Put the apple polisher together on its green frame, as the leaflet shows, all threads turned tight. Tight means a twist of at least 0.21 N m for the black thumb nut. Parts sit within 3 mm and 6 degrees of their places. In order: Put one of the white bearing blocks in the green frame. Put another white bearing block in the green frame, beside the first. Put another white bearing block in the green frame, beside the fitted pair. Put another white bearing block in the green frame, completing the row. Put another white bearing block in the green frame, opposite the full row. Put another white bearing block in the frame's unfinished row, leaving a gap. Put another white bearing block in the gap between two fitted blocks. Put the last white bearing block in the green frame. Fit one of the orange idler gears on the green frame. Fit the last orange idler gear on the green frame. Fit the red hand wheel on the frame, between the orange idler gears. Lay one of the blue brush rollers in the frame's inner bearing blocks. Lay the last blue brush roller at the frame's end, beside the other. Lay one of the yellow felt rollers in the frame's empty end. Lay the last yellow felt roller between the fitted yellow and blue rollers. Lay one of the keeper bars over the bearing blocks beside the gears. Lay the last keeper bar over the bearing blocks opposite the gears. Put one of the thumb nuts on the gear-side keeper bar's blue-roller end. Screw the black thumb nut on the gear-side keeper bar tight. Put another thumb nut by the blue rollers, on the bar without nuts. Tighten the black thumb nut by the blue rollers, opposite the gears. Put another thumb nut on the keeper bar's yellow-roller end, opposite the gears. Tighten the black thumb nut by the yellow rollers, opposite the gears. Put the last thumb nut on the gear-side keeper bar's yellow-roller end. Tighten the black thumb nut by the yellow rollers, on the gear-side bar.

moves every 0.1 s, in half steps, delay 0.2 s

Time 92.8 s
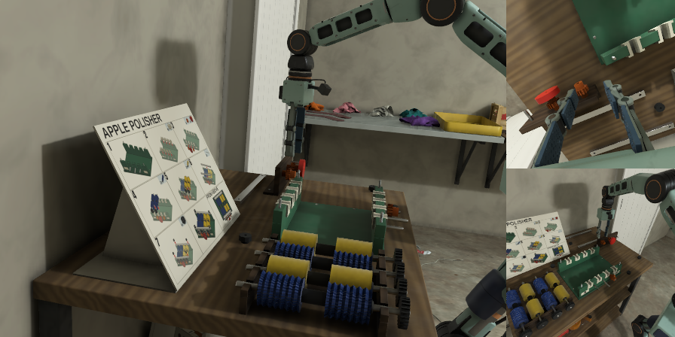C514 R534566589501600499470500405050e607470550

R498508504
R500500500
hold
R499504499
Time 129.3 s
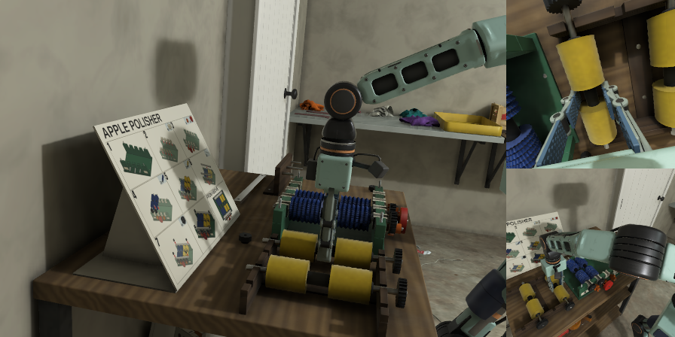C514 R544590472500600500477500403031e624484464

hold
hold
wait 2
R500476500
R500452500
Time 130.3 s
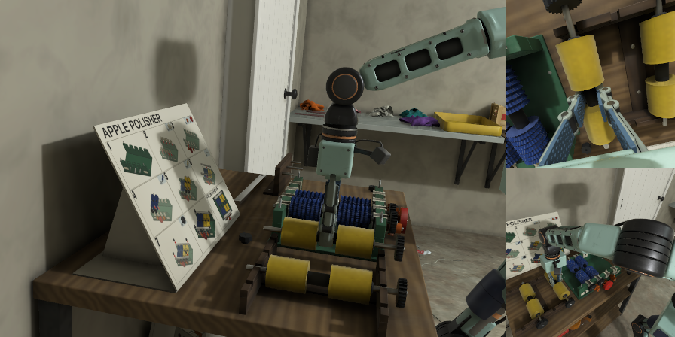C514 R544580473500600500477500403021e626478465

R520440592
R523444608
R526456619e503450546
R527470626e497458548
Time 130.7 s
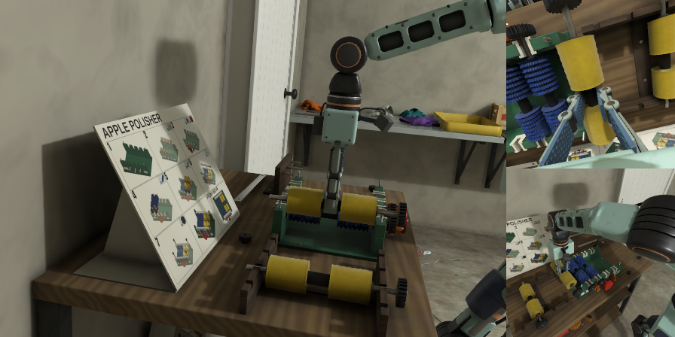C514 R547567488500600499477499403021e629467472

R526486629e489470548
R527500626e482480546
R527510626e475486547
R525516625e472492549
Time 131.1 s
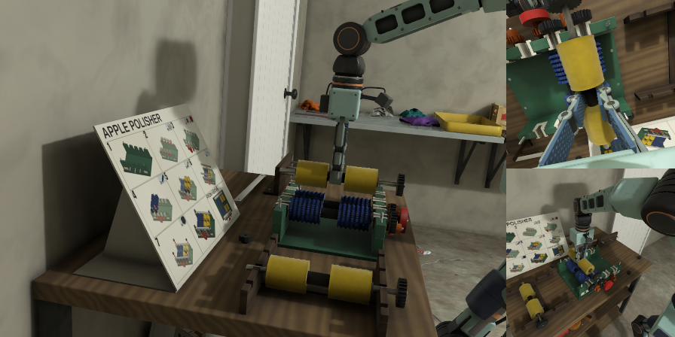C514 R553562515500600499477499403021e627460482

R523526619e464502550
R522536609e462508547
R517542576
R510540542
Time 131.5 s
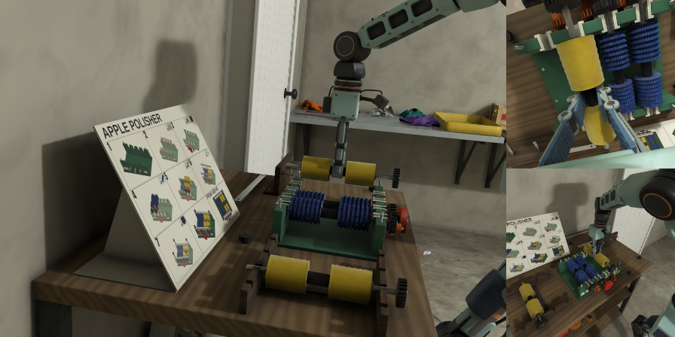C514 R558567541500600499477499403021e620460494

R505524517
R501506504
hold
hold
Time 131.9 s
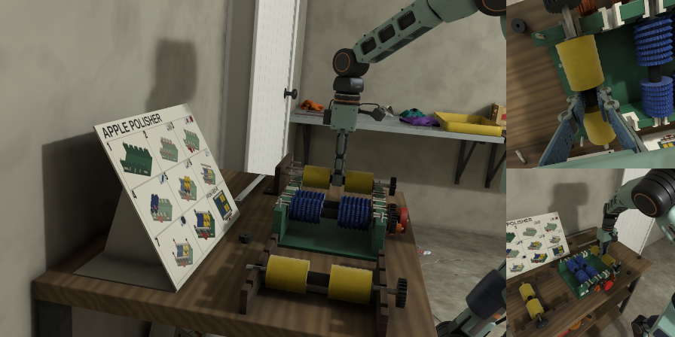C514 R560574550500600499477499403021e616462496

R500504500
R499514499
R499530499
R500540500
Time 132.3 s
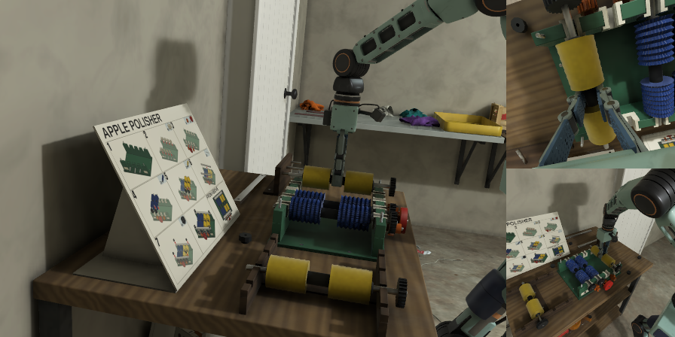C514 R560575550500600499477499403021e615463496

R501530501
hold
hold
hold
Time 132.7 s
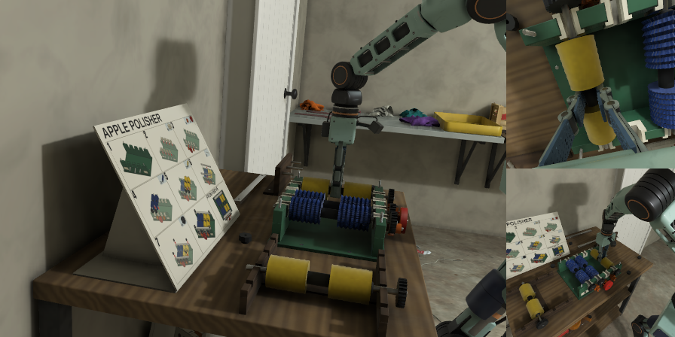C514 R560582550500600499477499403021e613466497

R499500499501500499513
hold
hold
hold
